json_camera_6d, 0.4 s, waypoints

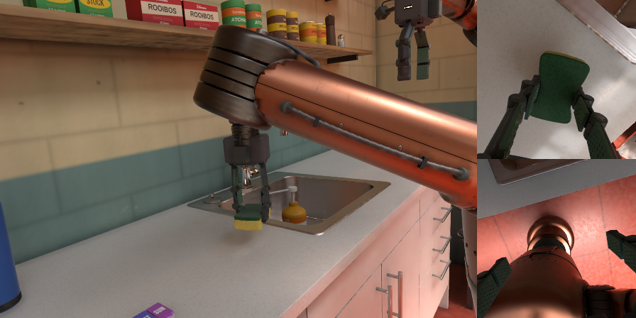R 406 -183 781, 8 98 18, 66 -19 73, 138. L 32 125 802, 9 98 17, 93 -2 -36, 48. Camera 1252, -8 -98 -18
{"right": {"position": [0.406, -0.183, 0.781], "rotation": [-0.747, -0.054, 0.662, 0.659, -0.188, 0.728], "gripper": 0.138}, "left": {"position": [0.032, 0.125, 0.802], "rotation": [0.354, -0.191, 0.916, 0.931, -0.020, -0.364], "gripper": 0.048}}

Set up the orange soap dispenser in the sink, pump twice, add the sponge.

{"right": {"position": [0.406, -0.183, 0.781], "rotation": [-0.747, -0.054, 0.663, 0.659, -0.187, 0.728], "gripper": 0.138}, "left": {"position": [0.098, 0.099, 0.895], "rotation": [0.344, -0.201, 0.917, 0.935, -0.018, -0.355], "gripper": 0.046}}
